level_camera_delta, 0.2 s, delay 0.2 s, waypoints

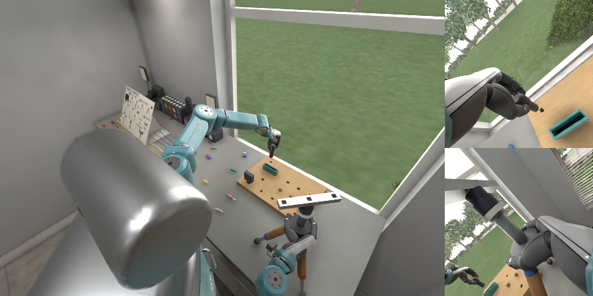R 208 630 369, 9 9 99, 100 3 -9, 35, tips 16 21 123, 24 75 125, 7 67 124. L 223 727 841, 0 100 -1, -71 0 -71, 22, tips 15 -28 124, 24 -64 125, 7 -67 125. Base. Camera 863, -4 65 76, 100 6 0

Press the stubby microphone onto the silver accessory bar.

R500501500500500499485t499514498i499490499m500495498 L500500499501501500486t501484495i499508497m500507497 B500500500
